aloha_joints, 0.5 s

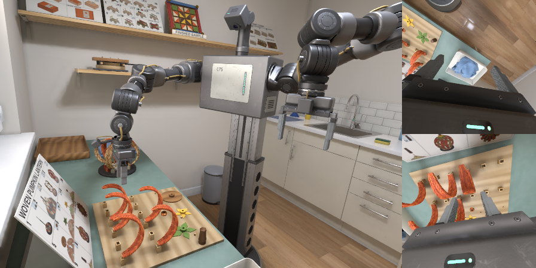R joints 85 2 -111 49 -70 9 -20, 638 -118 205, 2 -1 -100, -35 -94 0, 53. L joints 138 57 -133 117 -78 21 143, 431 429 443, 0 0 -100, 0 100 0, 110. Torso joints 880. Base. Camera 1082 578 598, -77 -59 -25, -62 78 7
[2.406, 1.000, -2.323, 2.050, -1.370, 0.362, 2.493, 1.00, 1.484, 0.036, -1.941, 0.851, -1.222, 0.150, -0.348, 0.48, 0.880, 0.000, 0.000, 0.000]

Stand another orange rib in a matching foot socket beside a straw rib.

[2.407, 1.001, -2.323, 2.052, -1.370, 0.362, 2.494, 1.00, 1.388, -0.017, -1.995, 0.703, -1.142, 0.165, -0.405, 0.48, 0.880, 0.000, 0.000, 0.000]
